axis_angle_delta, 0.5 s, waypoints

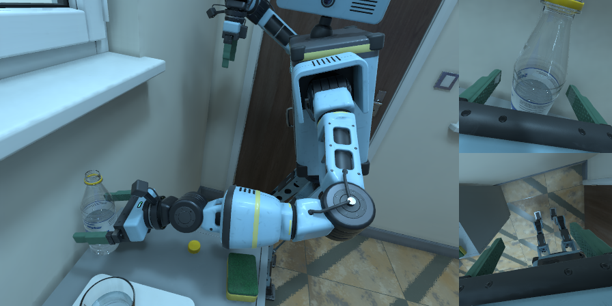R 358 72 353, 0 0 -100, 0 -100 0, 110. L 510 622 97, 96 11 -27, 12 -99 -1, 110. Camera 215 960 537, 8 -85 -53, -97 -18 14

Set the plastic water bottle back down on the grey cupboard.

right position: 0.0 0.0 0.0
left position: -6.4 -0.7 2.4; rotation: -0.97 -0.04 0.25 0.1
